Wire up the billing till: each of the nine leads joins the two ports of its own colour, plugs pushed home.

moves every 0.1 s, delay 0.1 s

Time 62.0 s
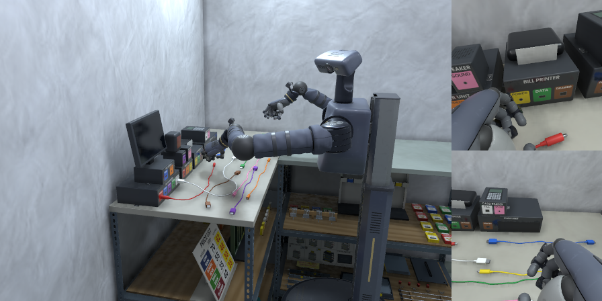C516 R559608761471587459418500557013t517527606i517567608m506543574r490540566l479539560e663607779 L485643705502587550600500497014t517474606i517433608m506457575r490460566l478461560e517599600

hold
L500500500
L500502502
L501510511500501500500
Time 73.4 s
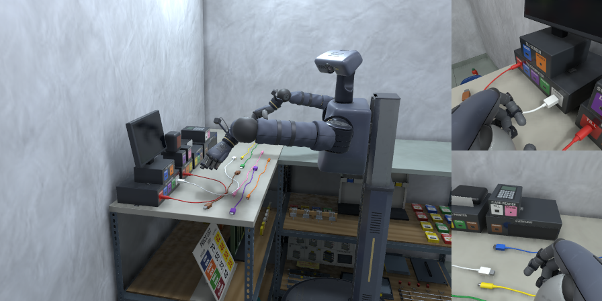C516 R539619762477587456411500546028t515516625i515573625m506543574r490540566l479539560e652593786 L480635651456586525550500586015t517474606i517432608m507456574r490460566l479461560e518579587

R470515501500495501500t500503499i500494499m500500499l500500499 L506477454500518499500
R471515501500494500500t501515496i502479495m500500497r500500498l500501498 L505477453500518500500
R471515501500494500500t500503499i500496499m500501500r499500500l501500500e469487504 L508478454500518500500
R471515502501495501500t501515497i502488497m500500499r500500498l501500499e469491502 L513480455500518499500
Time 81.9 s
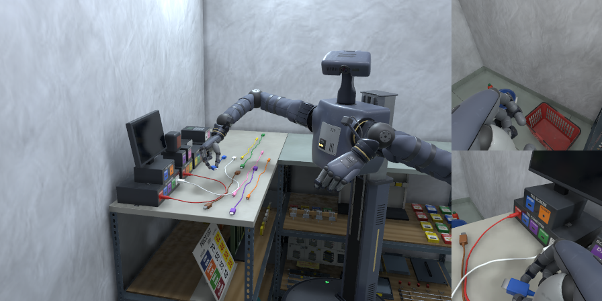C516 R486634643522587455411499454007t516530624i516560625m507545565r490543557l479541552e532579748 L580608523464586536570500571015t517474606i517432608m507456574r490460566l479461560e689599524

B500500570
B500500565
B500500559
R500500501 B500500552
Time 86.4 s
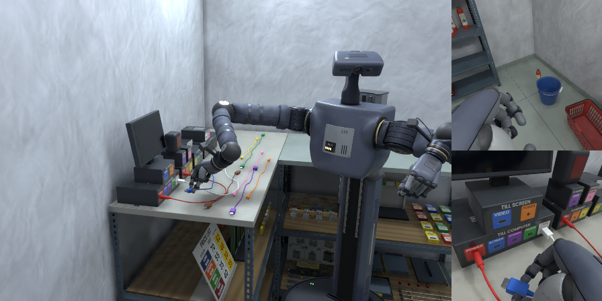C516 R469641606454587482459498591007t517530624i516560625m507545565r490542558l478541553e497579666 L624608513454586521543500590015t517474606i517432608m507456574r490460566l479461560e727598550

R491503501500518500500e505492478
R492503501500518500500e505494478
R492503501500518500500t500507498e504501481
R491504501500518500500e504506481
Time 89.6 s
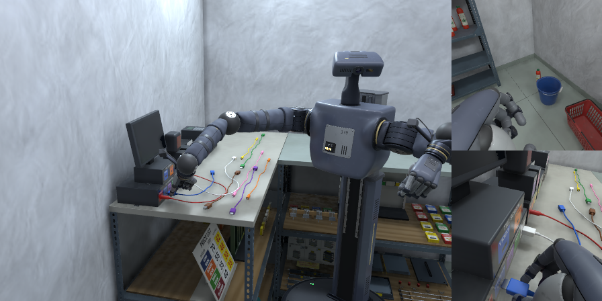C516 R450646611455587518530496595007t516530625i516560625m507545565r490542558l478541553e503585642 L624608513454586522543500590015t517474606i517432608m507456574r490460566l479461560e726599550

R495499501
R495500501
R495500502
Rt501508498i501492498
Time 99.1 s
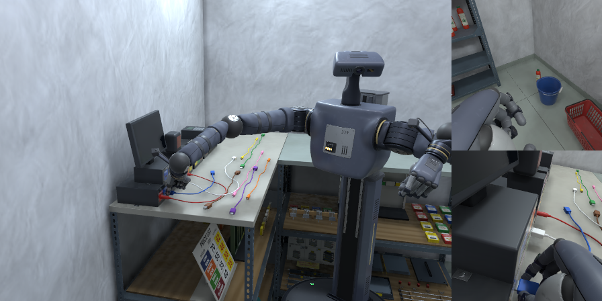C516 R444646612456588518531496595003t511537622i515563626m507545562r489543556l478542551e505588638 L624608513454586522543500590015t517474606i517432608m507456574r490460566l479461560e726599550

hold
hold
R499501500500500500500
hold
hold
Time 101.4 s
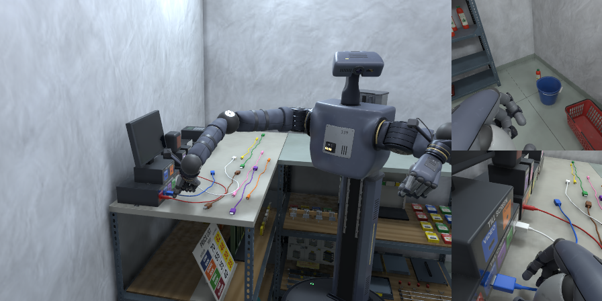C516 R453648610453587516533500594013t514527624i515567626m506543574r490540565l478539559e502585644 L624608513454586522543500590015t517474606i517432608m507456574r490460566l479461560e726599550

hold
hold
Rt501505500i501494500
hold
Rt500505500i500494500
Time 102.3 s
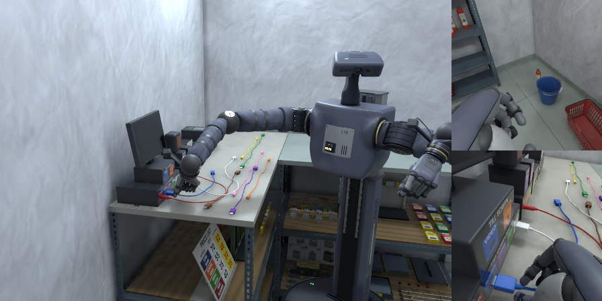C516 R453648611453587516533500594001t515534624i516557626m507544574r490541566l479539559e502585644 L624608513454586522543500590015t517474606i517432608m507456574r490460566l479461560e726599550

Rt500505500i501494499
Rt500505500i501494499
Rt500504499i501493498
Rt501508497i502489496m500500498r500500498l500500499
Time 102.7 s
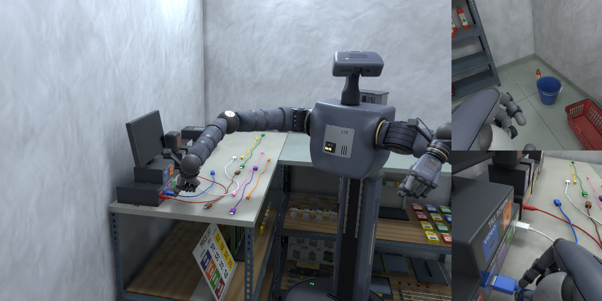C516 R453648611453587516533500594000t515538625i516554626m507544574r490541566l479539559e502585644 L624608513454586522543500590015t517474606i517432608m507456574r490460566l479461560e726599550

Rt501509497i502488496m500500497r500500497l500500498
R499500499
R498498498m500500498r500500498l500500498
R496497499m500500498
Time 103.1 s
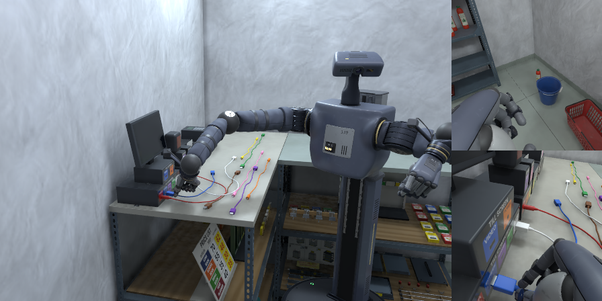C516 R453648610453587516533500594000t515538625i517553626m507544572r490541564l478539557e502585644 L624608513454586522543500590015t517474606i517432608m507456574r490460566l479461560e726599550

R493497500r500500499
R492499501
R490499502t501508497i501490496m500500499r500501499l501501499
R488500503t502509497i502488496r500501498
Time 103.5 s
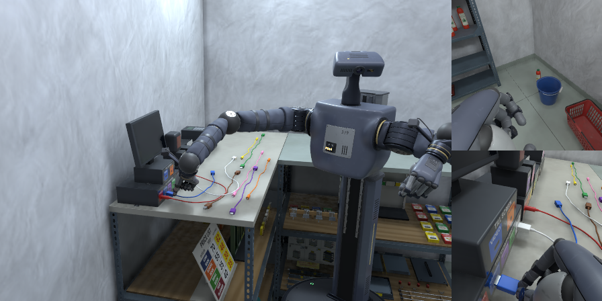C516 R452646610454587516533500594000t514541624i516552626m507544570r490541562l478540556e503585642 L625608513454586522543500591015t517474606i517432608m507456574r490460566l479461560e727599550

R486501504t502510496m500500498l501501499
R484502505t502510496i503485494l500500499
R481502507t502510496i503483493m500500498r500500498l500500499
R482503506t502510496i503482493l500500499
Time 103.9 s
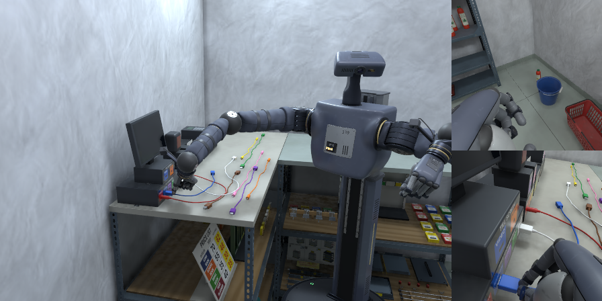C516 R450645610454587516533500594000t514543623i516553626m507544568r490541561l479540555e503586642 L625608513454586522542500591015t517474606i517432608m507456574r490460566l479461560e727599550

Rt502511496i503481493m500500499l500500499
R486506506t502512495i504479491m500500499r500501499l500500499
R490506505t503513495i504477491m500501498r500501499 L493499501
R492504505t503514494i502477490r500501498l501501499
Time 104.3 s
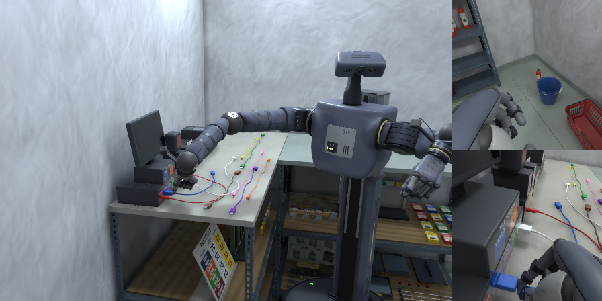C516 R451645610454587517534500594000t514544623i518553626m507544567r490542559l478540554e504586641 L625608513454586522542500591015t517474606i517432608m507456574r490460566l479461560e727599550

R497505503t503515494i504477490
R499505501t504518492i505477489m500500499l500501499 L498500500
Rt504519492i504477489m500500499r500500499l500500499
Rt505520491i505476488m500500498r500501499l500500499
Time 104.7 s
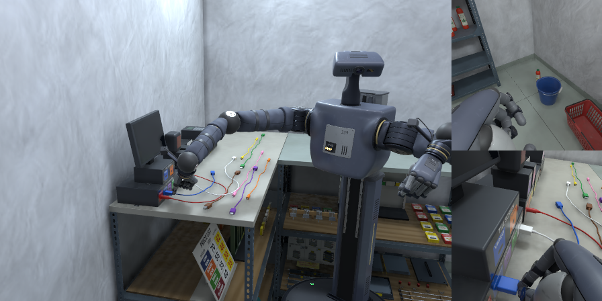C516 R451646610453587517534500594000t513543623i517550625m507545565r490542558l478541553e503585643 L624608513454586522543500590015t517474606i517432608m507456574r490460566l479461560e726599549

Rt505521491i505475488r500501498l500500499
R497503500 L499500500
hold
Ri505475487
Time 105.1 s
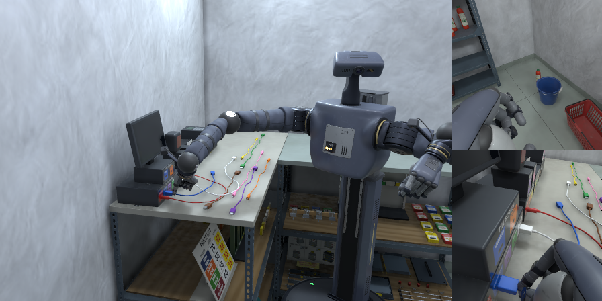C516 R451646610453587516533500594000t512543623i517550625m507545563r490543556l478541552e503585643 L624608513454586522543500590015t517474606i517432608m507456574r490460566l479461560e726599550

R498502500t505518492i504478489r500500501
R499502500t504505497i501493496m500499504r500498504l501500501
R501502499t503489501i499510500m500500506r500497508l501498505
R504500498t503484502i498516500m500498508r500498505l501498507
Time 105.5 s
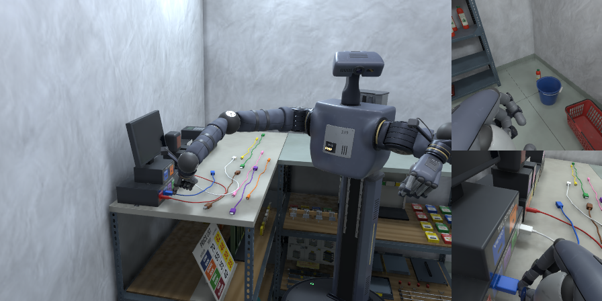C516 R451646610453587516533500594000t513542622i517552625m507544567r490541560l479541553e503585643 L624608513454586522543500590015t517474606i517432608m507456574r490460566l479461560e726599550

R509494497t502485502m500498505
R512485497i499510500m500499504r500500502l500499504
R521482496l500500502e500481504
R534485493i500501500r500500502e502476501 L500500501
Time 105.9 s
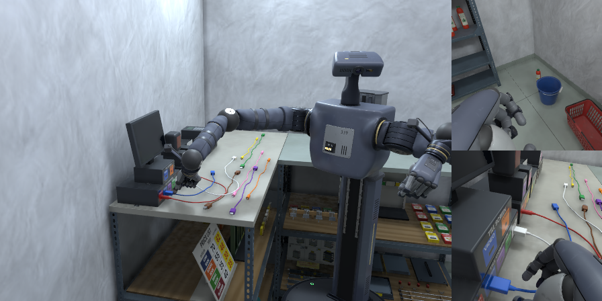C516 R457641608453587516533500594013t515527624i515567625m507543573r490540564l479539559e503580644 L624608513454586522543500590015t517474606i517432608m507456574r490460566l479461560e726599550

R532479493m499501502r500500502e504473500
R518465496e505472502
R506466499e504478502
R501483500e503489501
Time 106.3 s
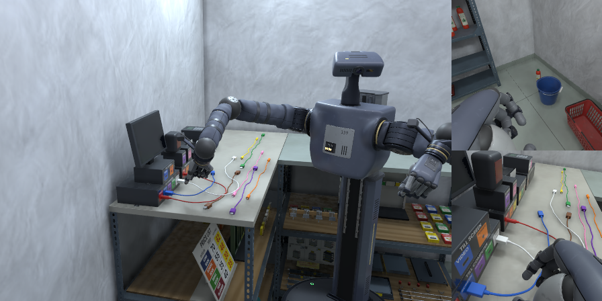C516 R466630606452586516533501594014t515527624i515567625m506543574r490540566l479539560e504571645 L624608513454586522543500590015t517474606i517432608m507456574r490460566l479461560e726599550

hold
hold
hold
R500498500 L500498500
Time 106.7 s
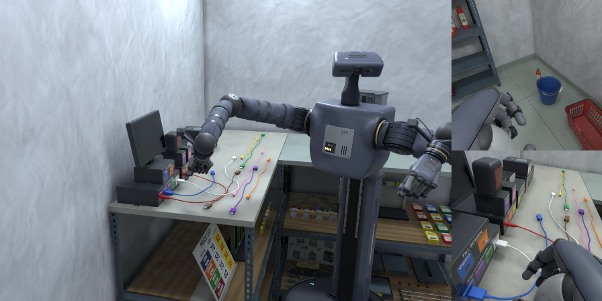C516 R466628606453587516533500594014t515526624i515567625m506543574r490540566l479539560e505568645 L624608513454586522543500590015t517474606i517432608m507456574r490460566l479461560e726599550

R500493500e500493500 L500493500e500492500
R500486500e500485500 L500485500e500484501
R500480500e500479501 L500479500e500480500
R501475501e500477501 L501475501e500478499
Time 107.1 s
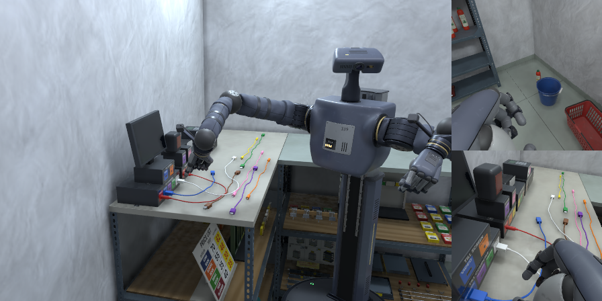C516 R466623606453587516533500594014t515526624i515567625m506543574r490540566l479539560e505565645 L624603513454586522543500590015t517474606i517432608m507456574r490460566l479461560e726596549

R500475501e500478501 L500475501e500478499
R500477500e500479501 L500478500e499479499
R500478500e500479500 L500478500e500479500
R500480500e500479500 L500480500e500479500
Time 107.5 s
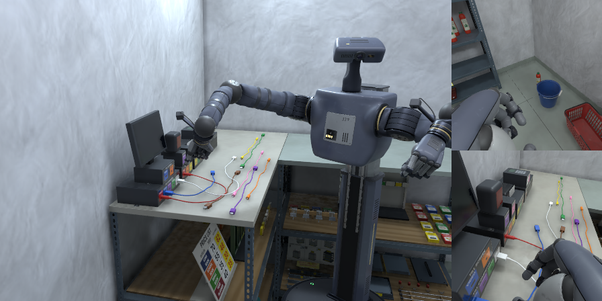C516 R466612606453587516533500594014t515526624i515567625m506543574r490540566l479539560e505555645 L624592513454586522543500590015t517474606i517432608m507456574r490460566l479461560e726586549

R500481500e500480500 L500480500e500480500
R500480500e500479500 L500479500e500479500
R500479500e500478500 L500479500e500478500
R500481500e500480500 L500482500e501479502
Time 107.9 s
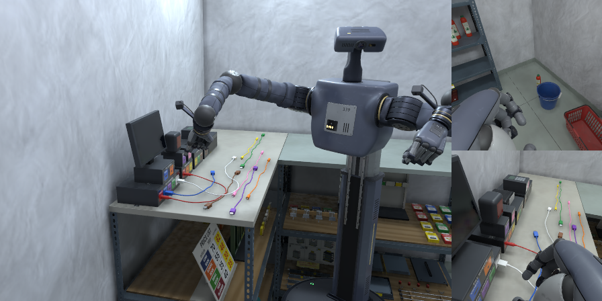C516 R466601606453587516533500594014t515526624i515567625m506543574r490540566l479539560e505543645 L624582513454586522543500590015t517474606i517432608m507456574r490460566l479461560e726574549

R500488500e499485500 L500488501e502483503
R500495500e500493500 L500495501
hold
hold
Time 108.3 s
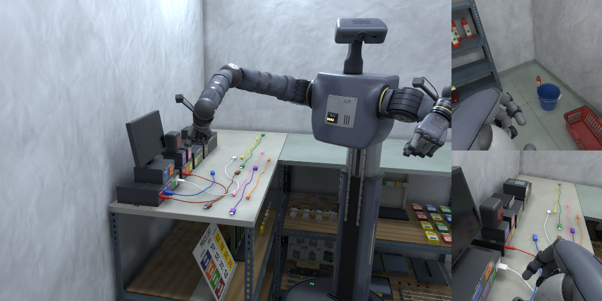C516 R466599607453587516533500594014t515526624i515567625m506543574r490540566l479539560e505539645 L624579513454586522543500590015t517474606i517432608m507456574r490460566l479461560e726570550

hold
L500499500
R501500503500501500500t500497500i500503500
R506505517500505500500
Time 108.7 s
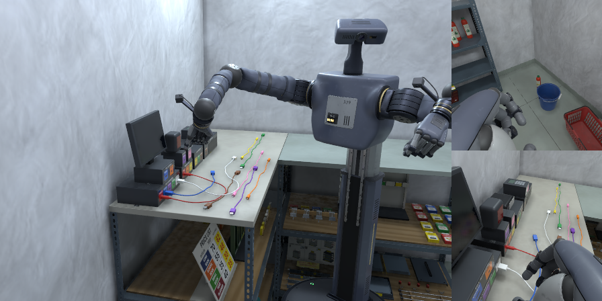C516 R466598607453587517534500594015t515526624i515568625m506543574r490540566l479539560e504539645 L624578513454586522543500590015t517474606i517432608m507456574r490460566l479461560e726570549

R512511532500510500500e491499526
R514513539500513500500e491499531
R515513540500513500500e492501532
R515513539500513500500
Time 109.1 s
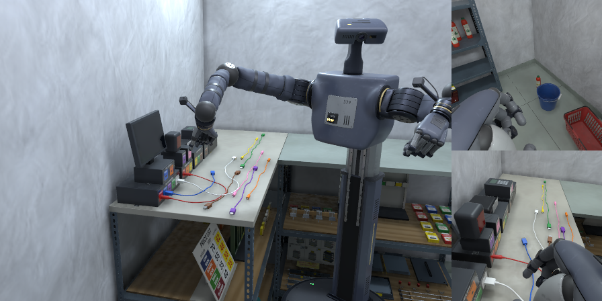C516 R471603620455586523547501588018t515524624i516570625m506544575r490540566l479539560e501539655 L624578513454586522543500590015t517474606i517432608m507456574r490460566l479461560e726570550

R515512537500513500500
R515512537500513499500
R514512539500513499500
R514513539500513499500
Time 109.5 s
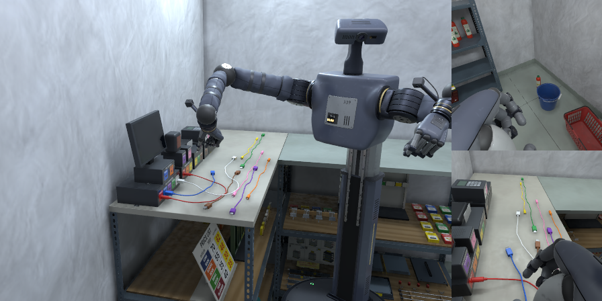C516 R478609638461587531563501577018t515524624i516570625m506544575r490540566l479539560e499541670 L624579513454586522543500590015t517474606i517432608m507456574r490460566l479461560e726570549

R514513538500513500500
R514513538500512500500
R515512538500512499500e504505536
R515512539500513499500
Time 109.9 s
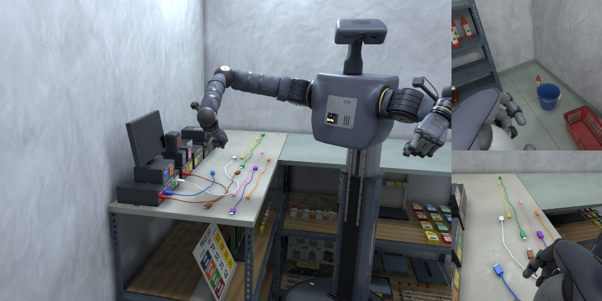C516 R486615657469587539578501562018t515524624i516570625m506544575r490540566l479539560e499545690 L624578513454586522543500590015t517474606i517432608m507456574r490460566l479461560e726570549

R514513538500513500500
R514513539501513500500
R514513539501512500500
R514513538500512499500
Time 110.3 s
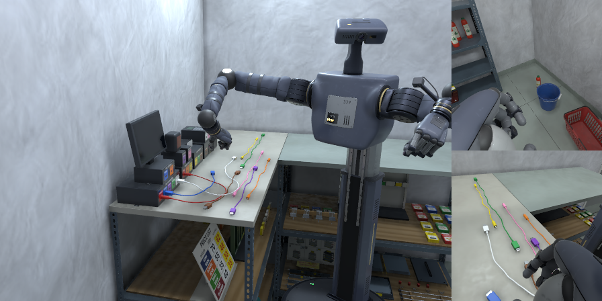C516 R492620673476587544588501547018t515524624i516570625m506544575r490540566l479539560e502549703 L624578513454586522543500590015t517474606i517432608m507456574r490460566l479461560e726570550

R514512538500513499500
R514512538500513500500e521521541
R515513538500512500500e524521539
R515513539500512500500
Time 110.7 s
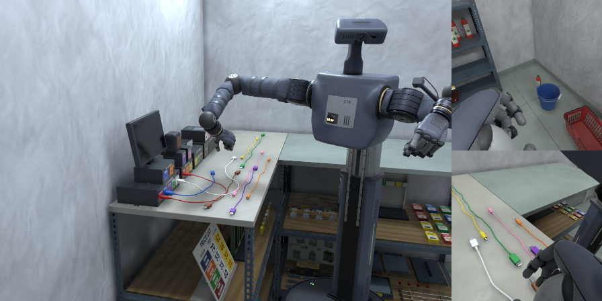C516 R499627692486587548596500527018t515524624i516570625m506544575r490540566l479539560e513559724 L624578513454586522543500590015t517474606i517432608m507456574r490460566l479461560e726570549

R514512539500513500500
R514512539500513500500e527506528 Le500500499
R514513539501512500500e525499524
R515513541501513500500e526496523
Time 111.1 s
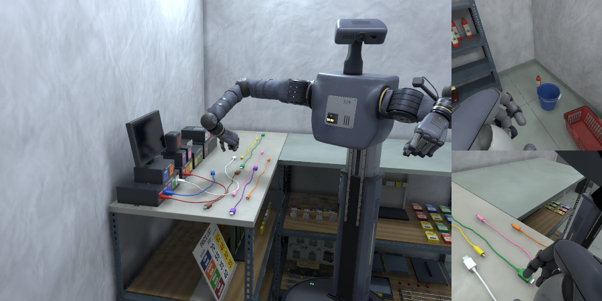C516 R505632707494587549599500511018t515524624i516570625m506544575r490540566l479539560e522562735 L624578513454586522543500590015t517474606i517432608m507456574r490460566l479461560e726570549

R514512539500513500500e524494520
R514512538500512500500e522492517
R513512536500511500500e521493513
R508507522500507500500e513497508
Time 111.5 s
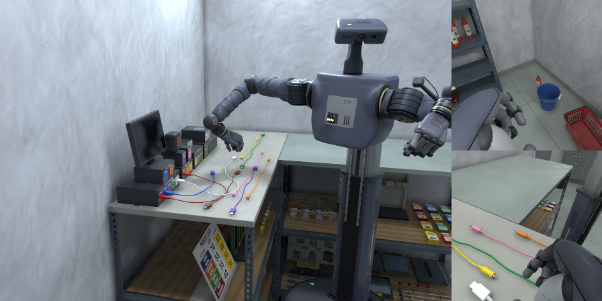C516 R512637725504587550600500491018t515524624i516570625m506544575r490540566l479539560e533560744 L624578513454586521543500590015t517474606i517432608m507456574r490460566l479461560e726570549

R503502507e504498502
hold
hold
hold
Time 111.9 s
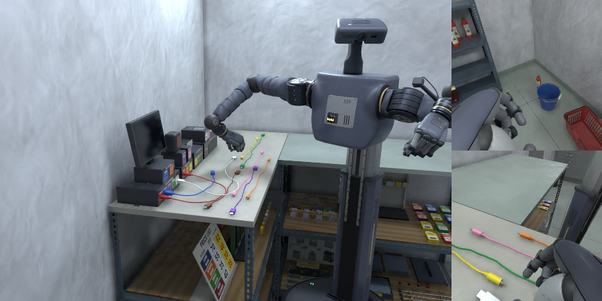C516 R513639729506587549599500487018t515524624i516570625m506544575r490540566l479539560e536558746 L624578513454586522543500590015t517474606i517432608m507456574r490460566l479461560e726570550

hold
R497509512
R495519523
R495524524
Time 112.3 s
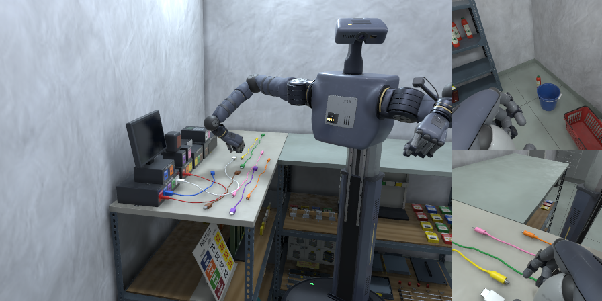C516 R512641732506587549599500487018t515524624i516570625m506544575r490540566l479539560e536558746 L624578513454586522543500590015t517474606i517432608m507456574r490460566l479461560e726570550

R496523520
R498519513
R500515506
R501508501
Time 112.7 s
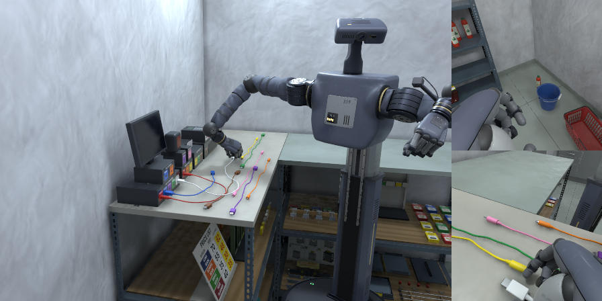C516 R511651740507587549599500487018t515524624i516570625m506544575r490540566l479539560e533559743 L624578513454586521543500590015t517474606i517432608m507456574r490460566l479461560e726570550

hold
hold
hold
Rt500504500i500497500
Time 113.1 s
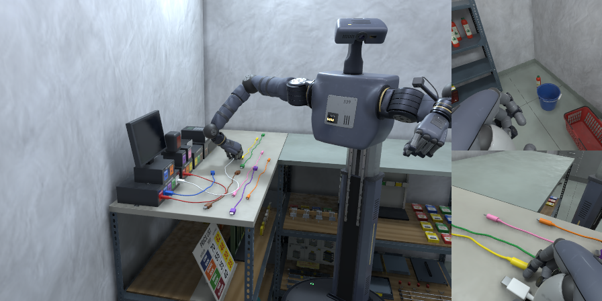C516 R511652740506587549599500487019t515523624i516570625m506544575r490540566l479539560e532559743 L624578513454586522543500590015t517474606i517432608m507456574r490460566l479461560e726570550

Rt500506500i500496500
Ri500496500
Rt500505500i500495500
Rt500504500i500495500
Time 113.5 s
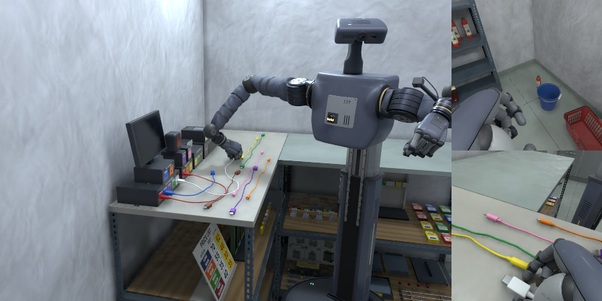C516 R511652740506587549599500487011t515529624i516567625m506544575r490540566l479539560e532559743 L624578513454586522543500590015t517474606i517432608m507456574r490460566l479461560e726570550

Rt500504500i500495500
Rt500504500i500495500
Rt500504499i500496499m500500499
Rt500509497i501491497m500500497r500500498l500500498
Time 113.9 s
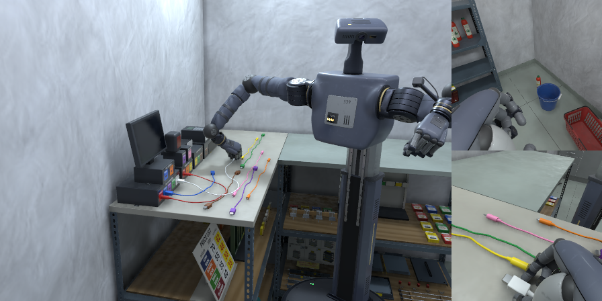C516 R511652740506587549599500487007t515531625i516563626m506544574r490540566l479539560e532559743 L624578513454586522543500590015t517474606i517432608m507456574r490460566l479461560e726570550

Rt501514495i502486495r500500497l501500497
R500500501m500500497
R501496509t502515496i502486496m500500497r500500497l501501497
R502492519m500500497r500500497e513499509
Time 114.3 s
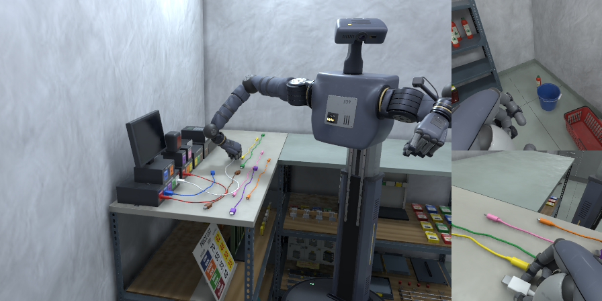C516 R511652740506587549599500487005t515533624i516562625m506544571r490540563l479539557e532559743 L624578513454586522543500590015t517474606i517432608m507456574r490460566l479461560e726570550

R503494524m500500497l500500498e514499509
R504498525i502486495m500500497r500500497l500500498e512497507
R504500526500501500500e509496505
R504500525m500500497r500501497l500501498e509497505
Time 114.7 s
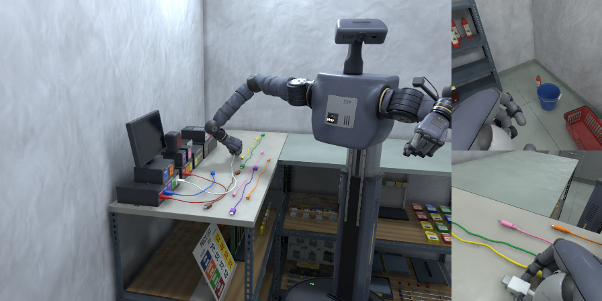C516 R513650752507587549599500486005t515533624i516562625m506544567r490540559l479540554e538558747 L624578513454586522543500590015t517474606i517432608m507456574r490460566l479461560e726570549

R504500525e507499504
R504500525m500500497l500501498e507500504
R504500526m500500497r499501498
R503500525
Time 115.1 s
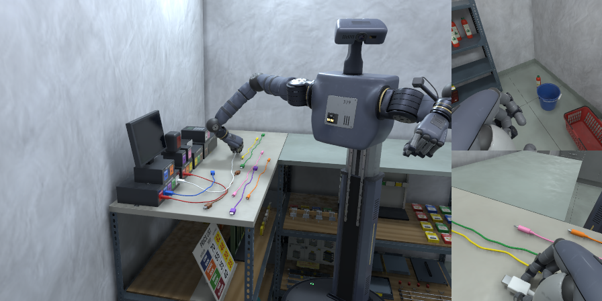C516 R514650762507587549599500486005t515533624i516562625m506544565r491541557l479541552e541557748 L624578513454586522543500590015t517474606i517432608m507456574r490460566l479461560e726570549

R503501524
R504503522m500501499r500502499l500501499
R503504518501501500500
R502505513
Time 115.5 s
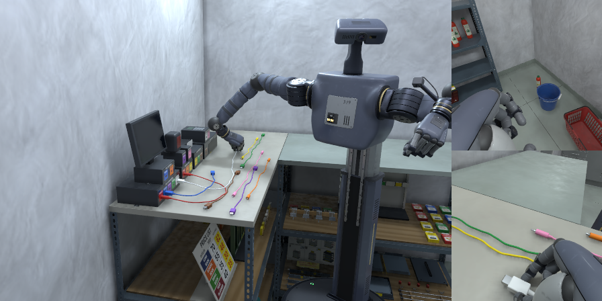C516 R516651773507587549599500485006t515533624i516562625m506545562r490543556l478542551e542557749 L624578513454586522543500590015t517474606i517432608m507456574r490460566l479461560e726570549

R501504507
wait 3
Rt501508498i501492498
Rt500501500i500499500
Rt500499500i500501500
Rt500497500i500502500
Rt500496500i500503500
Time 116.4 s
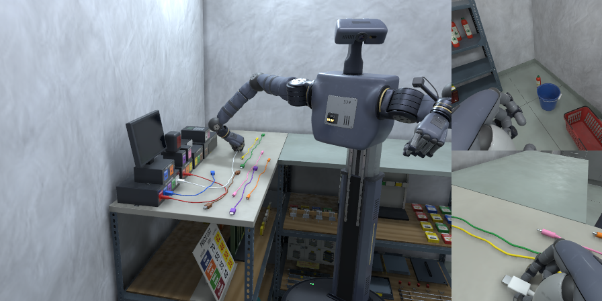C516 R516652775507586550599500485008t515532625i515563626m506545562r490543556l478542551e541557748 L624578513454586522543500590015t517474606i517432608m507456574r490460566l479461560e726570549

Rt500492500i500507500m500500502r500499502l500499501
Rt500491500m500500504r500498504l500498504
Rt500491500i500504500m500498508r500497505l501498506
Rt500494499m500498508r500499506l501499503
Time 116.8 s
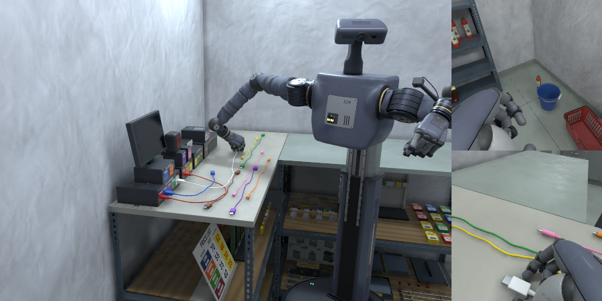C516 R516652775507587550599500485017t515525625i515569626m506545564r490542557l478541552e541557748 L624578513454586522543500590015t517474606i517432608m507456574r490460566l479461560e726570549

Rm500499507l500500502
Rt500501500m500499503r500500502l500500502
R500499500t500503501m500500502r500500502
R500494499499500500500m500501502r500500502
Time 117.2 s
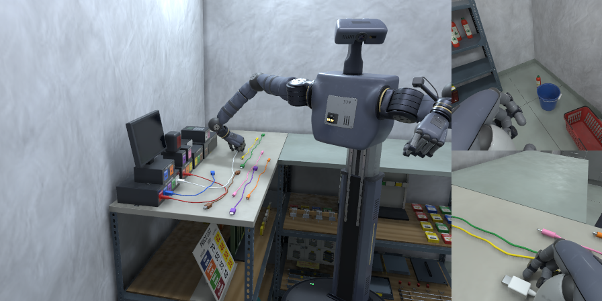C516 R516652775507587550599500485022t515520624i515571626m506543572r490541563l478540556e541557748 L624578513454586522543500590015t517474606i517432608m507456574r490460566l479461560e726570549

R500485497t500502500r500500502l500500502
R500477494r500500502e516494507
R499471490
R499474490l501499501
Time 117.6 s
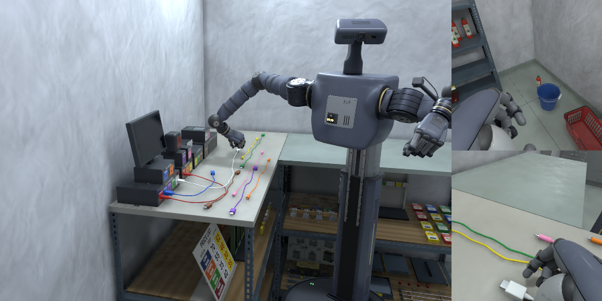C516 R516646774507587549599500485019t515523625i516571626m506544574r490541565l478540559e545555750 L624578513455586521543500590015t517474606i517432608m507456574r490460566l479461560e726570549

R499486495501500500500
hold
hold
hold
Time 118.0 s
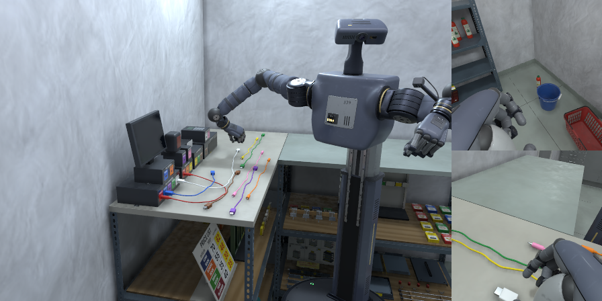C516 R515639771507587549599500485019t515523624i516571626m506544574r490541566l479539560e548553751 L624578513454586522543500590015t517474606i517432608m507456574r490460566l479461560e726570549

hold
R499500481500501500500
R497500463500503500500
R496499457500504500500
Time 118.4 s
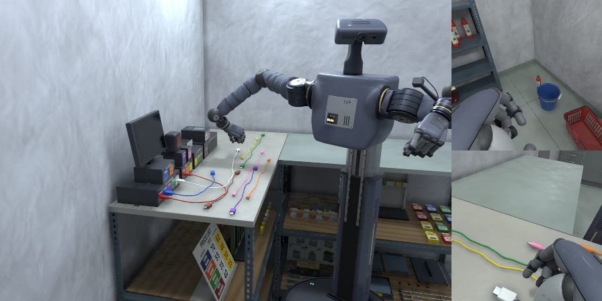C516 R515639765508587549599500484019t515523624i516571626m506544574r490541566l479539560e546553751 L624578513454586521543500590015t517474606i517432608m507456574r490460566l479461560e726570549

R497499456500504500500e492506497
R497500457500503500500e490508496
R497500458499503500500
R497500457499504500500
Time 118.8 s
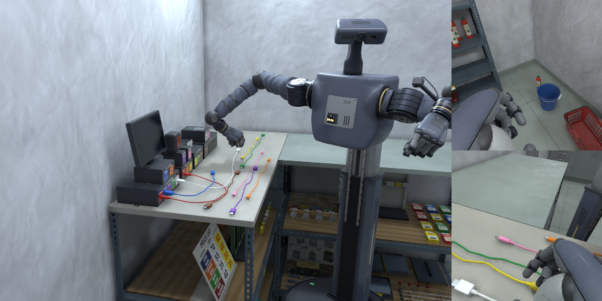C516 R514639749510587549598501480019t515523624i516571626m506544574r490541566l479539560e543555749 L624578513454586521543500590015t517474606i517432608m507456574r490460566l479461560e726570549

R497500457500504499500
R496500457500503499500
R496499457500503500500
R497499458500504500500
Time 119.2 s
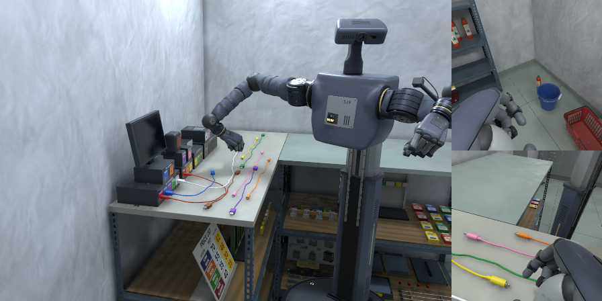C516 R513639729513587548597500475019t515523624i516571626m506544574r490541566l479539560e535557745 L624578513454586521543500590015t517474606i517432608m507456574r490460566l479461560e726570549

R497500458499504500500
R496500458499503500500
R497500457500503500500
R497500457500504500500
